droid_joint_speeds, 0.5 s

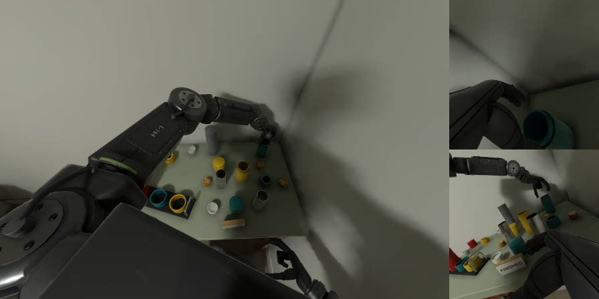R joints -50 13 5 124 94 -56 -21, 198 -88 102, -17 92 -34, 98 18 0, 76, tips 13 -5 104, 20 84 105, 5 84 105, -8 34 56, -18 33 50. L joints 85 12 -119 55 91 -27 18, 666 36 129, 0 0 -100, -85 53 0, 72, tips 13 3 104, 20 -82 105, 5 -82 105, -8 -34 56, -18 -33 50. Torso joints 875. Base. Head 23 52. Camera 122 29 678, 57 24 -78, 39 -92 0

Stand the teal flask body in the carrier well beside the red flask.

[0.00, 0.00, 0.00, 0.00, 0.00, 0.00, 0.00, 0.05, 0.000, 0.000, 0.000, 0.000, 0.000, 0.000, 0.000, 0.000, 0.000, 0.000, 0.000, 0.000, 0.000, 0.000, 0.000, -0.21, -0.09, 0.09, -0.26, 0.04, 0.05, -0.21, 0.29, 0.000, -0.016, 0.000, 0.000, 0.019, 0.000, 0.000, 0.014, 0.000, 0.000, 0.000, 0.000, 0.000, 0.000, 0.000, 0.000, 0.000, 0.000, 0.000, 0.00, 0.00]
